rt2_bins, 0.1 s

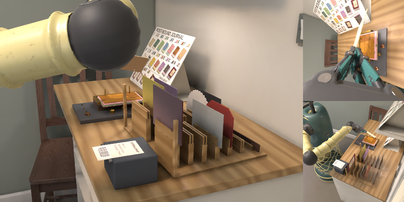R 587 216 244, 20 72 -67, -16 -65 -74, 1. Base. Camera 505 -993 463, 17 93 -31, 98 -18 0

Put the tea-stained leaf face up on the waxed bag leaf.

0 126 133 113 139 119 135 255 128 128 128
